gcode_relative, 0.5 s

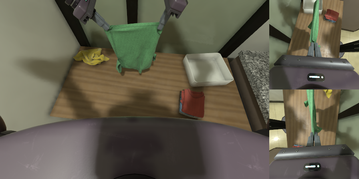R 574 -110 416, 0 31 -95, 100 0 0, 3. L 573 127 414, 0 -62 -78, -100 -1 0, 2. Base. Head 0 64. Camera 120 1 720, 43 0 -90, 0 -100 0

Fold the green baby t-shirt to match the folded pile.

T1 G91 G1 X0.2 Y-0.2 Z0.7 A0.0 B0.0 C0.0 S1.5
T2 G91 G1 X-0.2 Y-0.4 Z0.2 A0.0 B0.0 C0.0 S0.0
